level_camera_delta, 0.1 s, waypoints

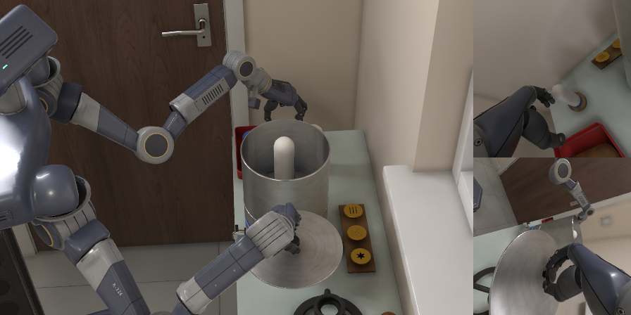R 53 1268 1055, 47 87 17, -34 0 94, 23, tips 15 27 124, 24 64 125, 6 66 124, -10 43 56, -22 41 51. L 59 1390 1595, -1 99 14, -100 0 -8, 63, tips 15 -8 125, 24 -86 125, 6 -86 125, -10 -40 66, -21 -40 59. Base. Camera 1569, -4 69 72, 100 5 0

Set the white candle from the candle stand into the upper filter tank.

R500499500500500500486t500516496i499497499m500489495r500500500l500500500 L522486502491498500501t500500500i500500500m500500500r500500500l500500500 B500500500
